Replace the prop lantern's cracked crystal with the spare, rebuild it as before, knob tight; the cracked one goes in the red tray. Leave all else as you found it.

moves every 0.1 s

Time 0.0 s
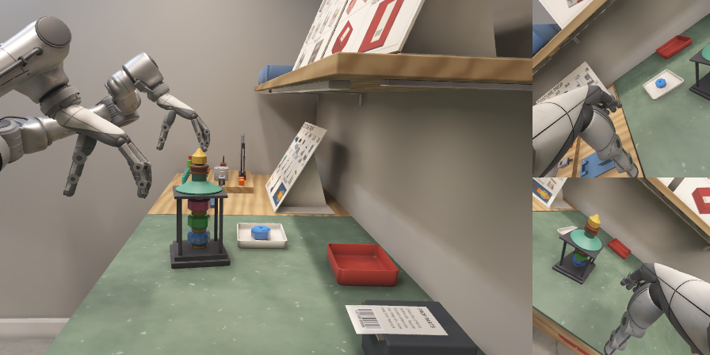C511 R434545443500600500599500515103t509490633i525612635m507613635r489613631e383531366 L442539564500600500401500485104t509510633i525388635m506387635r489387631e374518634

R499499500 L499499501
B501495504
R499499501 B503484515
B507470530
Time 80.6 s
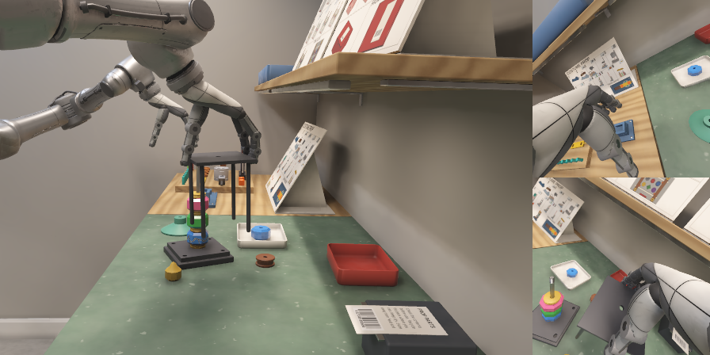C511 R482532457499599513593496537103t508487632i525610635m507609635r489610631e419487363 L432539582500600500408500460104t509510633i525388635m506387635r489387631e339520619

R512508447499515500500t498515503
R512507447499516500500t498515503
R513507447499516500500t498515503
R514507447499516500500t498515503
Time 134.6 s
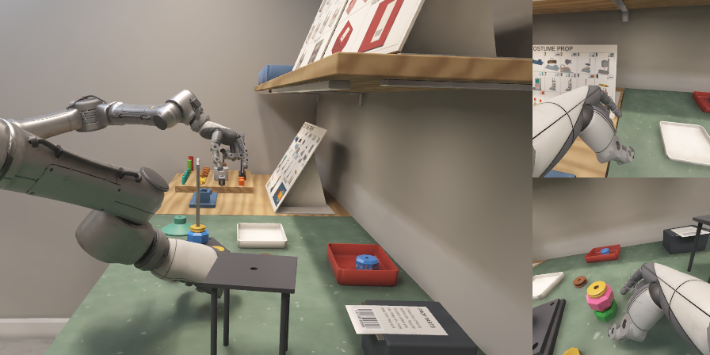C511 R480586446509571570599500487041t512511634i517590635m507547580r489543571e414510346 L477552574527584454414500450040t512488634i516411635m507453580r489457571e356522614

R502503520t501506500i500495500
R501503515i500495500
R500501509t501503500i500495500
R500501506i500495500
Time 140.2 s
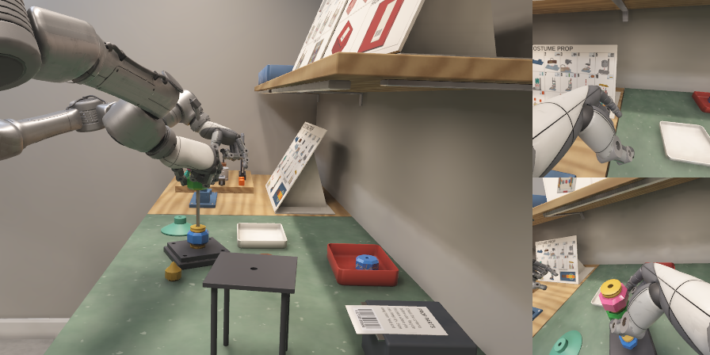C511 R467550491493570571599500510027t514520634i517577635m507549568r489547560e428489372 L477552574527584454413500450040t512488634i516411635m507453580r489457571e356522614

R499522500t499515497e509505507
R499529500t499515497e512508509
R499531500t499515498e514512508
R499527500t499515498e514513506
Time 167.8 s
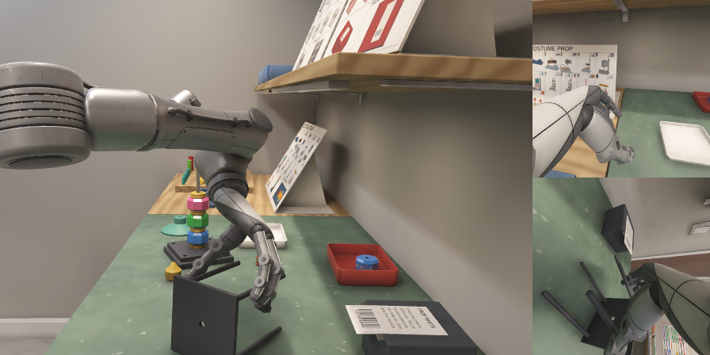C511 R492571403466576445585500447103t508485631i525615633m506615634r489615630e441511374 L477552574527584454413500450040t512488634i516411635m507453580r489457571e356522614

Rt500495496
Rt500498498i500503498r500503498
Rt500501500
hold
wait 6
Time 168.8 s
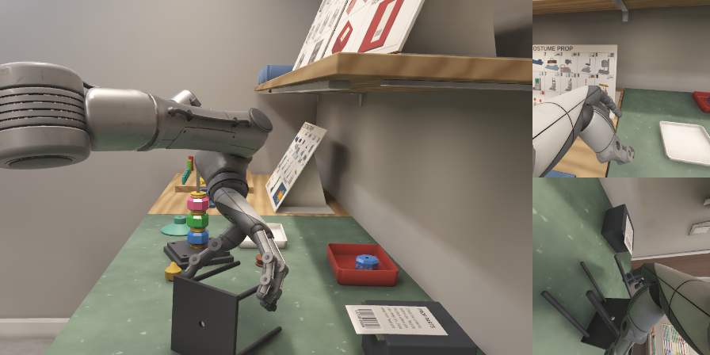C511 R492571403466576445585500447103t508482628i525621630m507621630r489622626e441511374 L477553574527584454413500450040t512488634i516411635m507453580r489457571e356522614

R498489499t499496498i500504497m500504498r500503498
R497479497t499492497i500507494m500508495r500507495e495489499
R494476494505500497500i500507495
R492478491510500493500t499495499
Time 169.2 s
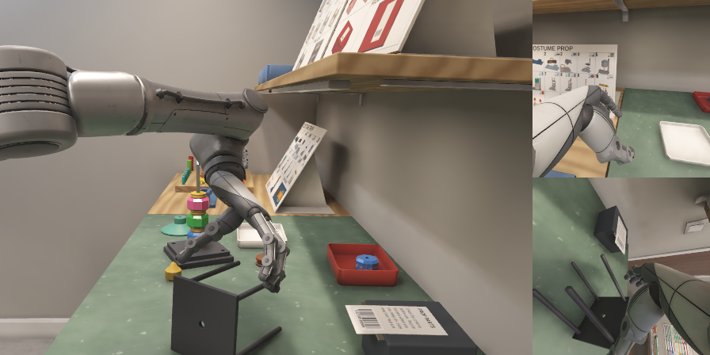C511 R490564402468580449585500447103t507476626i525628625m507628626r488628622e438507371 L477553575527584454413500450040t512488634i516411635m507453580r489457571e356522614

R492483488514500491500
R492489488515500490500
R492493489515500490500
R492494490516500490500
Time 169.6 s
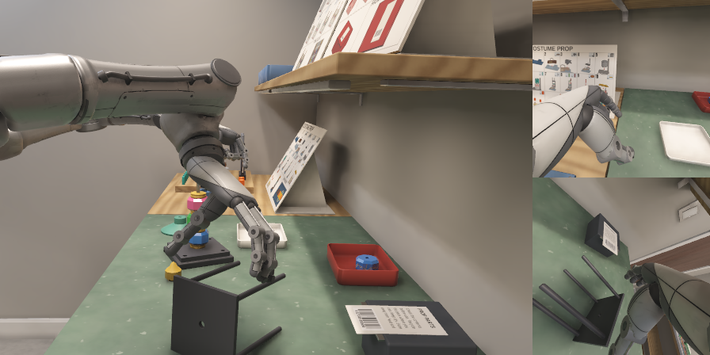C511 R488560398481593468585500448103t507473626i525628625m507629625r489629621e427507358 L477552574527584454413500450040t512488634i516411635m507453580r489457571e356522614

R492494490516500490500
R491494489516500490500
R491494489516500489500
R492495489516500489500
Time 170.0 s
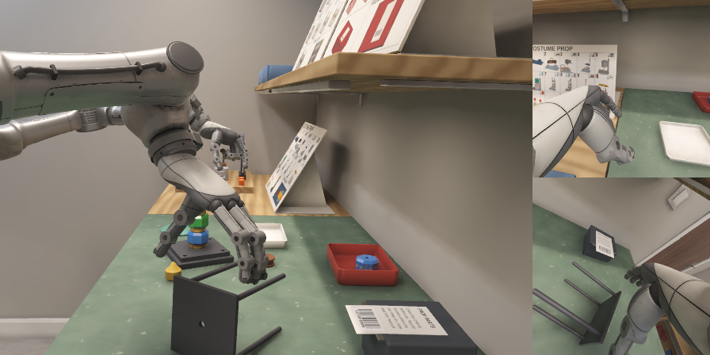C511 R486558394495600491585499448103t507473626i525628625m507629625r489629621e412508345 L477552574527584454413500450040t512488634i516411635m507453580r489457571e356522614

R493496490516500490500
R493498491516500490500
R493500491516501490500
R493502492516500489500
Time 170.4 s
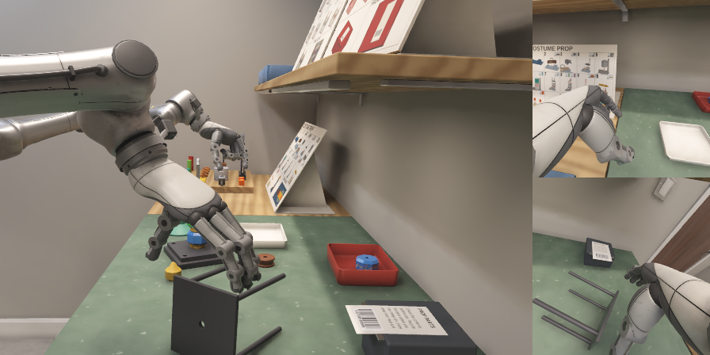C511 R484558391509598515585500448103t507473626i525628625m507629625r489629621e396511336 L477552574527584454413500450040t512488634i516411635m507453580r489457571e356522614

R493503493516500489500
R494504493516500490500
R495507494516500490500
R495509495516500489500e470511492
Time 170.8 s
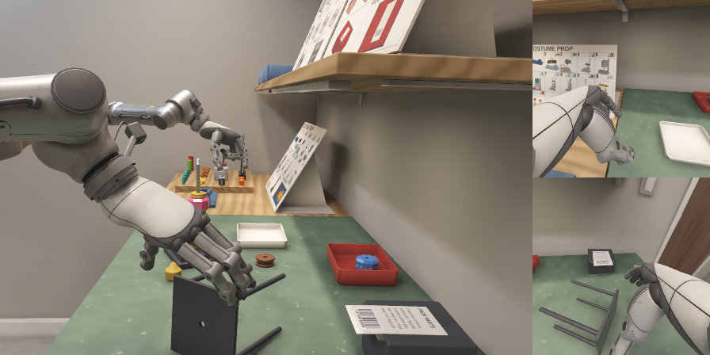C511 R483561389523590537585500448103t507473626i525628625m507629625r489629621e381514330 L477552574527584454413500450040t512488634i516411635m507453580r489457571e356522613

R495511496516500489500
R496512497516500489500
R497514497516500490500
R497514497516500490500
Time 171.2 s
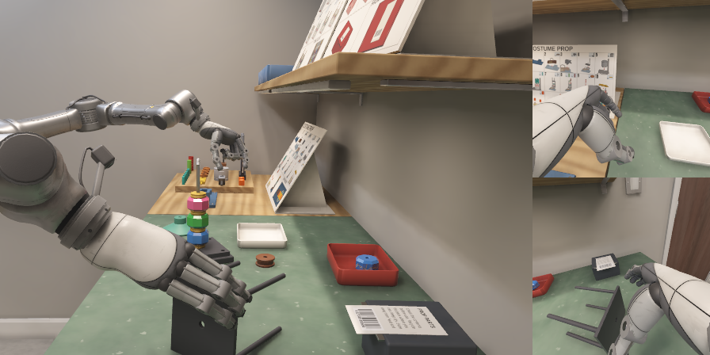C511 R482566388535574557585499448103t507473626i525628625m507629625r489629621e370518328 L477552574527584454413500450040t512488634i516411635m507453580r489457571e356522613

R498515497516500490500
R497514498515500490500
R497511498511501493500
R498507499507500495500
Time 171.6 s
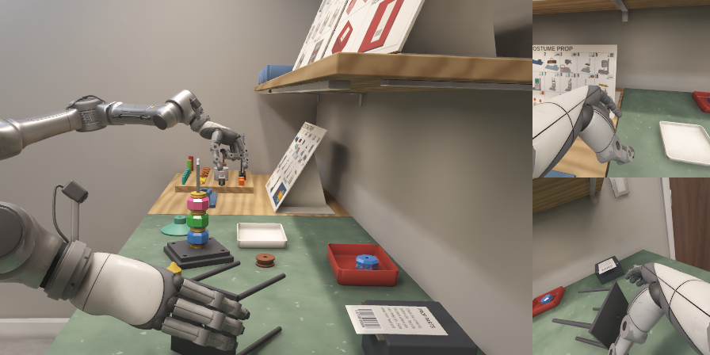C511 R482570388543557570585500448103t507473626i525628625m507629625r489629621e365521327 L477552574527584454413500450040t512488634i516411635m507453580r489457571e356522613

R499503500504500497500
hold
hold
R501504505i500498501m500498501r500498501
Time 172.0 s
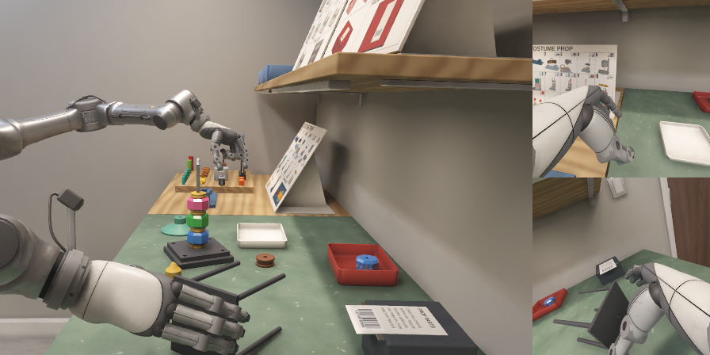C511 R482571388544554571585499448103t507473626i525628625m507629625r489629621e364522327 L477552574527584454413500450040t512488634i516411635m507453580r489457571e356522613

R505510510501500500500t501504501i500495504m500495504r500495504
R507513512
R507513512t501504501i500496503m500496503r500496503
R505509510500501500500t500501500i500498501m500499500
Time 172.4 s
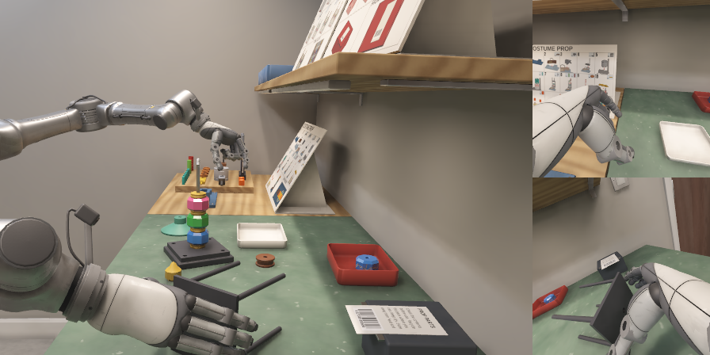C511 R485576393544553572585500448103t507477627i525624628m507624629r489624625e370527326 L477553574527584454413500450040t512488634i516411635m507453580r489457571e356522613

R503505507t500505502i500496502m500497501
R501502504t500501500i500499500m500499500
R499501501500500500500t500501500i500499500
Rt499507502i500497501m500498500
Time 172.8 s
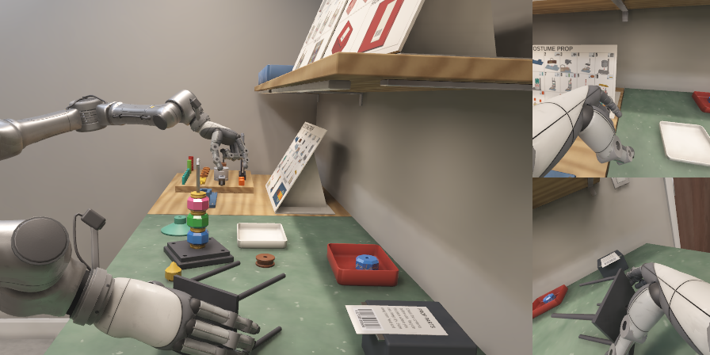C511 R486579394545553572585500447103t508479627i525621629m507622629r489623626e372529326 L477552574527584454413500450040t512488634i516411635m507453580r489457571e356522613

Rt499513504i500493503m500496501
R499498501t500501500i500501500m500500501r500498501
Rt500499500i500500501m500498503r500494503
Rt500500502i500498503m500495505r500491505
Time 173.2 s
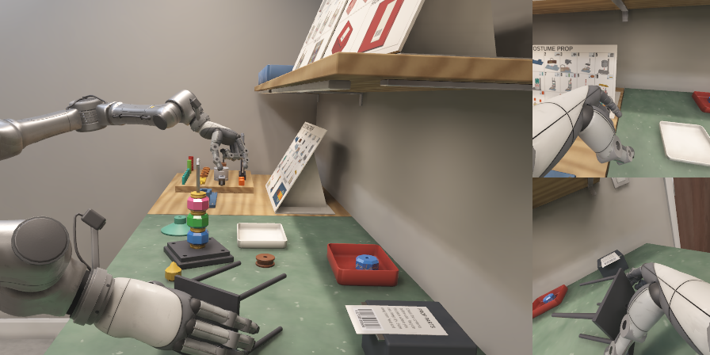C511 R486578395545553572585500447103t508484629i525619631m507620631r489620627e372529326 L477552574527584454413500450040t512488634i516411635m507453580r489457571e356522613

Rt501506505i500492505m500490505r500490505
Rt501510504i500489504m500489503r500489503
Rt500500499i500496501m500489501r500490501
R499499500t500509503i500494502m500501500r500497500
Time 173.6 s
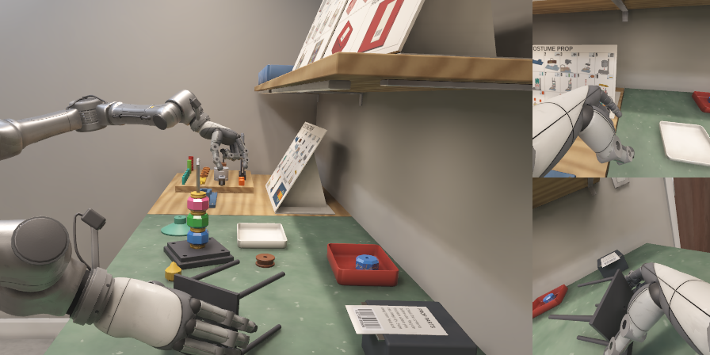C511 R486578395545553572585500447103t508484630i525614634m507608635r489608631e372529326 L477552574527584454413500450040t512488634i516411635m507453580r489457571e356522613

Rt500517505i499493503m500502500r500499500
Rt501527506i499489504m500501500
Rt501526505i499486504m500496500r500497501
Rt500524504i499483505r500496501
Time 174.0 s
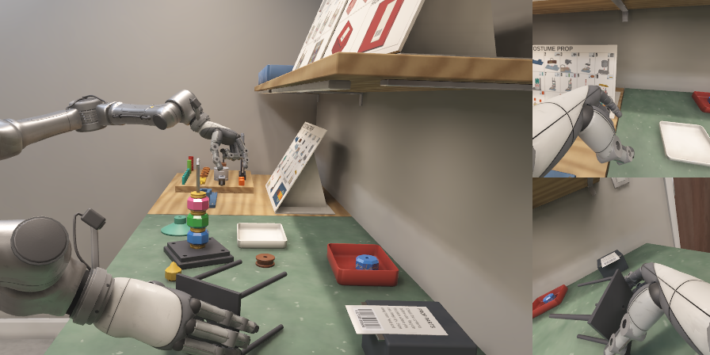C511 R486578394544553572585501447103t508486632i525617633m507610635r489608631e372529326 L477552574527584454413500450040t512488634i516411635m507453580r489457571e356522613

Rt500524504i499484505
Rt500525504m499499500r500499500
Rt500525505
Rt500525505i499487504
Rt500524505m500498501
Rt500525505
R499498500t500525505
R499492502497499501500t500525505m500498500e503492501
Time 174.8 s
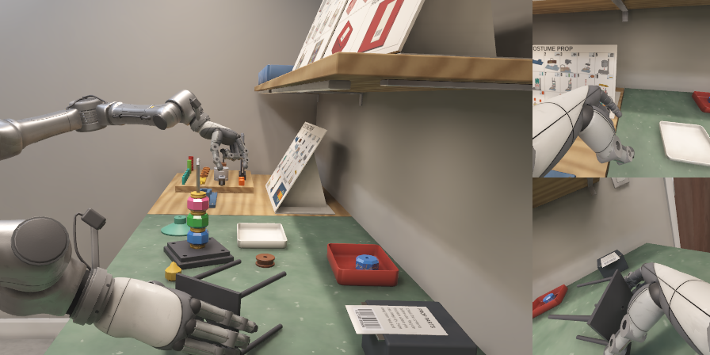C511 R486578394544553572585501447103t508486631i525615634m507609636r489607632e372529326 L477552574527584454413500450040t512488634i516411635m507453580r489457571e356522613

R500486504493497503500t500525505e508482503
R501482505491495505500t500522504i499486503m500494500r500498500e510479504
R501480506491495505500t498510501i500493501r500498500e510482504
R501480506490495505500t498485497i501510498m500500499r500499500e509486503
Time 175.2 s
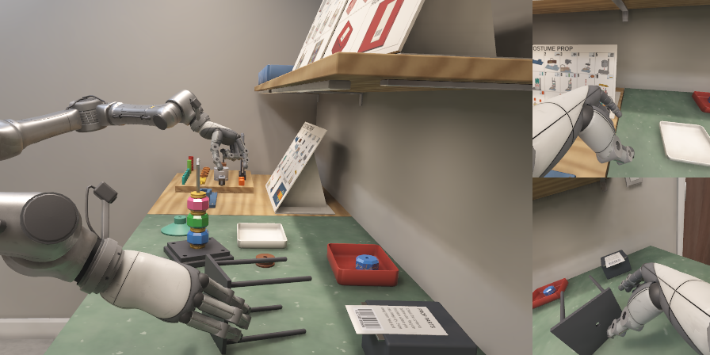C511 R486572396537564567588500452072t512512638i524598638m507604636r489605632e375521328 L477553574527584454413500450040t512488634i516411635m507453580r489457571e356522613

R500480507489494506500t498484496i501510497m500500499r500499500e511491503
R500481507489493506500t498486496i500506497
R501483507488493505500t500497498i500501499
R500489506492496503500
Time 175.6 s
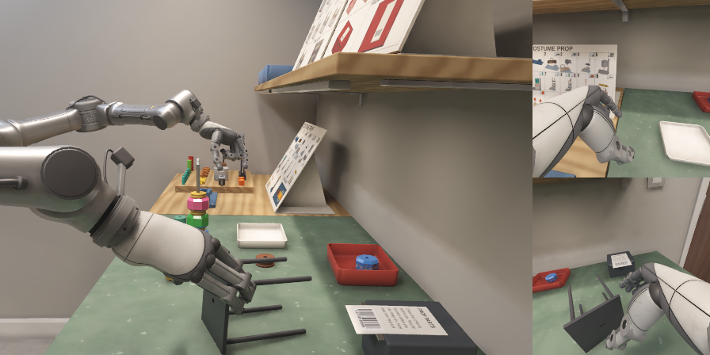C511 R486565398525578558592500461091t510498634i525605636m507604635r489604632e379518329 L477552574527584454414500450040t512488634i516411635m507453580r489457571e356522613

Ri500499499
Ri500496499
Ri500498500r500501500
R499492501499503500500t499496500i500504500m500504500r500504500
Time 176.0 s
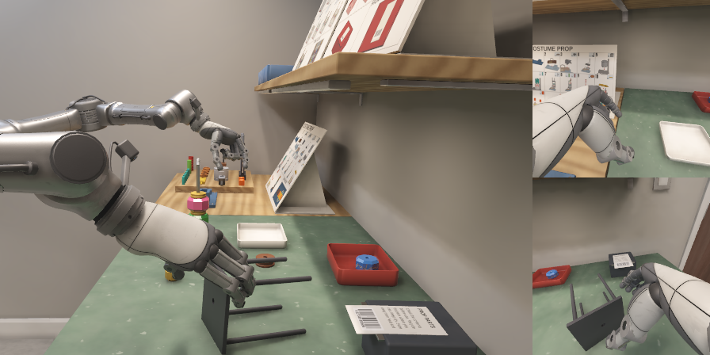C511 R486565399524579556592500461089t510498633i525604635m507604635r489604632e380518329 L477552574527584454413500450040t512488634i516411635m507453580r489457571e356522613

R498483501499507501500t499493500i500507500m500507500r500508500
R500478505498511502500t499490498i500509498m500510499r500510499
R503478509497514503500t499490496i500510496m500511497r500511497
R507483514497516504500t499489494i500511494m500511495r500510494
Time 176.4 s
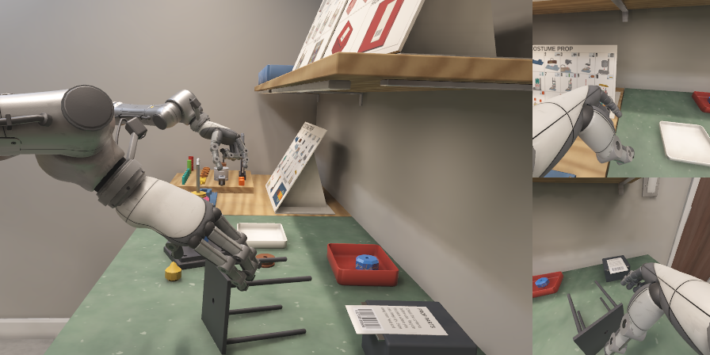C511 R487557400530581550585501448103t509489632i525614634m507614634r489615631e384516331 L477552574527584454414501450040t512488634i516411635m507453580r489457571e356522613

R510490518496518504500t499490495i500509495m500509495r500509494
R512495520496518503500
R514498522496518503500
R514499522496518503500
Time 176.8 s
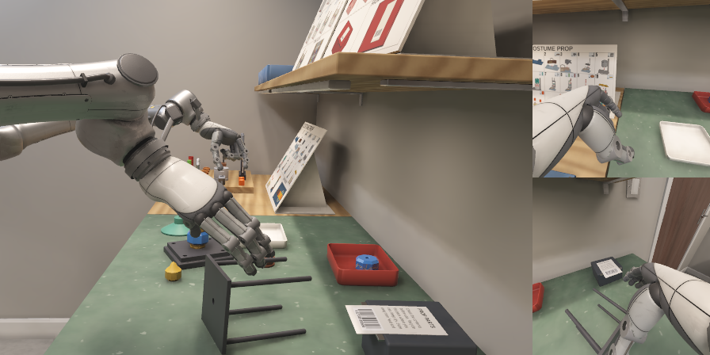C511 R493555408537585537569502427103t508479627i525623629m507623629r489624625e402510339 L477553574527584454414500450040t512488634i516411635m507453580r489457571e356522613

R514499522496518503500
R515502521496517503500
R517506519497516503500e544489537
R515508514497512502500
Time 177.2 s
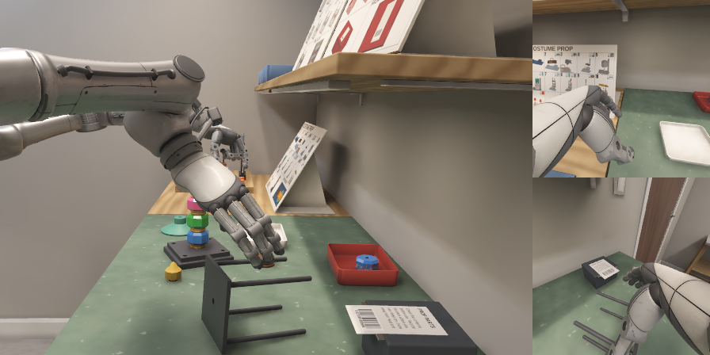C511 R499556416541588524548501412103t507479627i525623629m507623629r489624625e421505353 L477553574527584454414500450040t512488634i516411635m507453580r489457571e356522613

R510507508498507501500
R505504503499503500500
hold
hold
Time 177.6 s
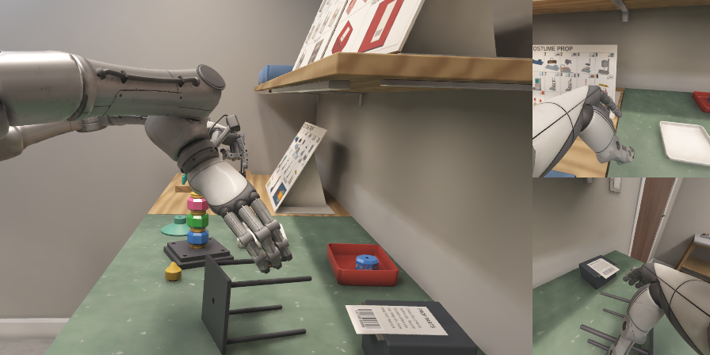C511 R503558418541589519542500409103t507479627i525623629m507623629r489624625e426505358 L477552574527584454413501450040t512488634i516411635m507453580r489457571e356522614

hold
R499501500t500499499
R499508500t500503501i500496503m500496503r500497502
R499515499500501500500t500504502i500495503m500495503r500495503
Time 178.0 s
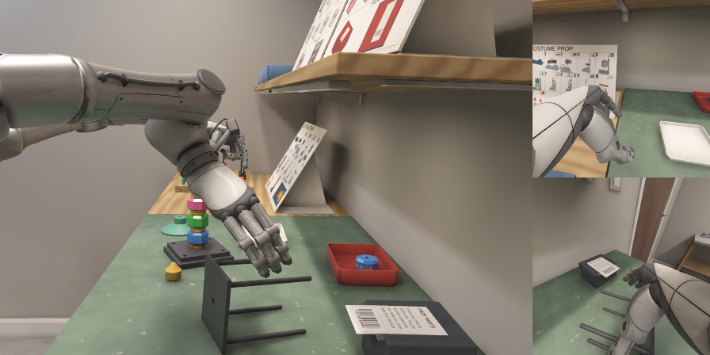C511 R503561418541589519542500409103t508480627i525622630m507622630r489623626e426505358 L477552574527584454413500450040t512488634i516411635m507453580r489457571e356522614

R500519499t501505502i500494503m500495503
R500520499t500504502i500496502m500496502r500496503
R499516499t500501500r500497502
R498510500t500502502i500501500m500501500
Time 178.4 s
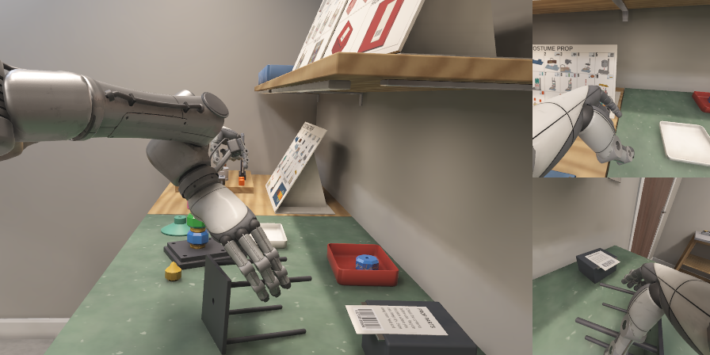C511 R503569417541589519541500409103t508484629i525617633m507617633r489618629e428507359 L477553574527584454413500450040t512488634i516411635m507453580r489457571e356522614

R498505500t500504501i500498501m500499500
Rt500499500i500499500
Rt500501500m500499500
Rt500505501i500497501m500498500r500496502
Rt500500501i500501500m500500501r500499501
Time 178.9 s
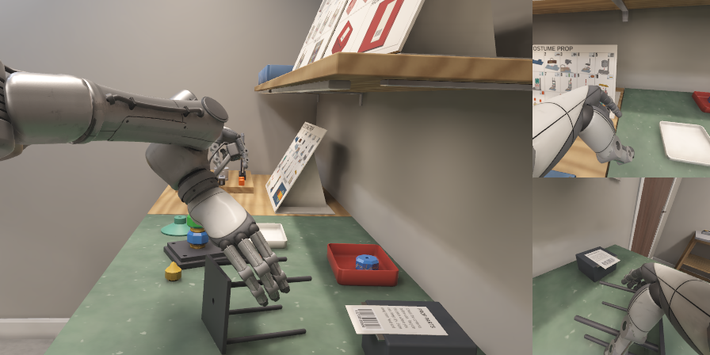C511 R503570417541589519542500409103t508486630i525615633m507616633r489616629e428508359 L477552574527584454413500450040t512488634i516411635m507453580r489457571e356522614

Rt500502502i500497502m500497502r500496502
Rt500504502i500495502m500494502r500494501
Rt501509502i500490502m500490501r500491501
Rt502511502i500490501m500489501r500489500
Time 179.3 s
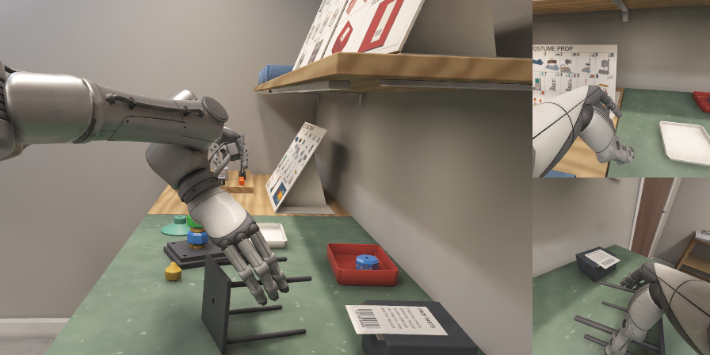C511 R503570417541589519542500409101t509492633i525609635m506610635r489609631e428508359 L477552574527584454413500450040t512488634i516411635m507453580r489457571e356522614

Ri500491500m500490501r500489500
Ri500491500m500494500r500495500
Rt500501500i500501500m500495500r500496500
Rt500501500m500495500r500496500
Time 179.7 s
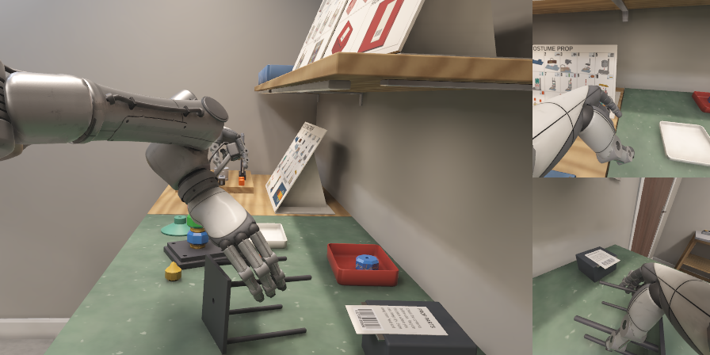C511 R503570417541589519542500409089t510496633i525602635m506600635r489600631e428508359 L477552574527584454413500450040t512488634i516411635m507453580r489457571e356522614

Rt500507501i500495501m500499500r500495500
Rt500513502i500488501m500498500
Rt501522502i499484501m500497500
Rt500522501m500496500
Rt500522501i499485501r500497500
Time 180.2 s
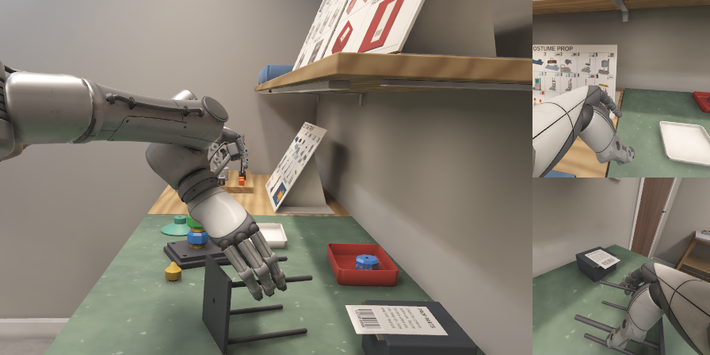C511 R503570417541589519542500409084t510500634i525603635m506596635r489596631e428508359 L477553574527584454413500450040t512488634i516411635m507453580r489457571e356522614

Rt500521501r500496500
Rt500520501i499484501
Rt500520501
Rt500520501r500496500
Rt500520501
Rt500520501
Rt500520501r500497500
Rt499520501
Rt499520501
Rt499520501r500498500
Rt499520501
Rt499520501
Rt499520501
R499499501500500501500t499520501
R500497502499498503500t499520501r500497501
R501495503498495505500t499520501
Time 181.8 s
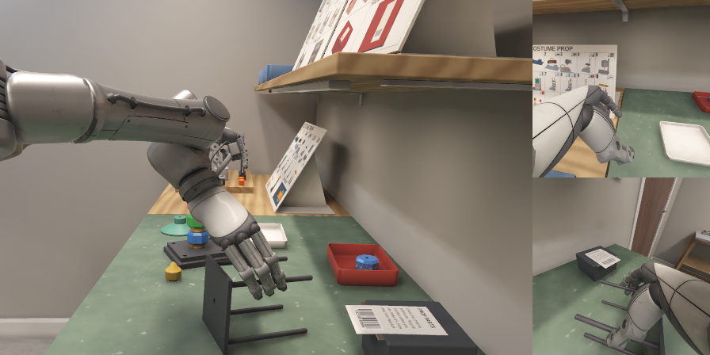C511 R503570417540590519542500409084t510500634i525603635m506596635r489595631e428508359 L477552574527584454413500450040t512488634i516411635m507453580r489457571e356522614

R500493505497494506500t499520501
R500491505496494507500t499520501
R500490505496493508500t499520501
R500490505495493508500t499520501
